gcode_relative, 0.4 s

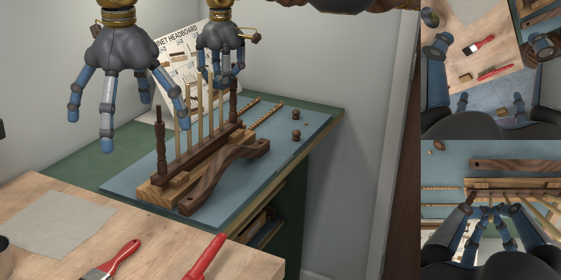R 666 -152 229, 0 0 -100, 91 42 0, 7, tips 0 -13 177, 13 0 176, 1 13 177, -13 1 176. L 746 382 350, 0 0 -100, 0 -100 0, 195, tips 0 110 179, 110 0 179, 0 -110 179, -110 0 179. Base. Camera 399 1294 777, 18 -88 -44, -98 -20 -1

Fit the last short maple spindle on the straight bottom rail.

T1 G91 G1 X0.0 Y0.0 Z0.0 A0.0 B0.0 C0.0 S15.1
T1 M100 (thumb) 0.0 -8.2 1.6
T1 M100 (index) 10.3 -0.5 2.8
T1 M100 (middle) 0.5 10.7 2.7
T1 M100 (ring) -10.1 0.1 2.8
T2 G91 G1 X0.3 Y-0.1 Z-0.2
